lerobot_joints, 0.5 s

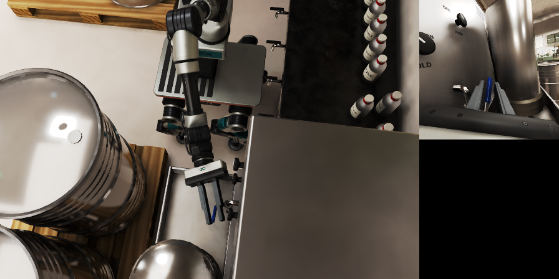R joints 101 43 23 82 -23 -33 -156, 157 -831 1189, 33 -94 3, -89 -33 -33, 30. Torso joints 162. Camera 208 -975 2332, -9 32 -94, 99 14 -4
{"j1.pos": 100.5, "j2.pos": 43.0, "j3.pos": 23.3, "j4.pos": 82.2, "j5.pos": -23.4, "j6.pos": -33.3, "j7.pos": -156.4, "grip.pos": 23, "t1.pos": 162.3}

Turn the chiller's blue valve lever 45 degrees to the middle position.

{"j1.pos": 110.7, "j2.pos": 31.1, "j3.pos": 31.6, "j4.pos": 90.5, "j5.pos": -35.8, "j6.pos": -14.4, "j7.pos": -141.6, "grip.pos": 32, "t1.pos": 162.3}
